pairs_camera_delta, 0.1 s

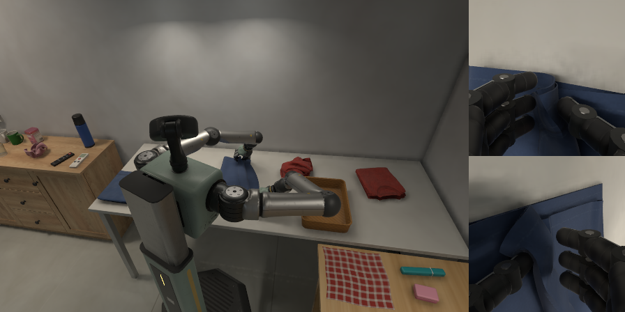R 87 256 1470, -71 47 53, -67 -67 -31, 23, tips 0 -22 146, 23 18 146, 0 18 146, -23 18 146. L 42 13 1818, -27 44 86, 94 31 13, 18, tips 0 18 144, 23 -18 146, 0 -18 147, -23 -18 146. Base. Camera 1108, -7 -81 -58

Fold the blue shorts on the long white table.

R: rotation rx=-0.3 ry=+0.2 rz=-0.2 grip=-1 thumb thumb_x=+0 thumb_y=+1 thumb_z=-1 index index_x=+0 index_y=+0 index_z=+0 middle middle_x=+0 middle_y=+1 middle_z=+0 ring ring_x=+0 ring_y=+0 ring_z=+0 | L: position x=+0 y=+0 z=+0 grip=-5 thumb thumb_x=+0 thumb_y=-3 thumb_z=+0 index index_x=+0 index_y=+2 index_z=-1 middle middle_x=+0 middle_y=+1 middle_z=-1 ring ring_x=+0 ring_y=+2 ring_z=-1 | base forward=+0 left=+0 turn_left=+0.0
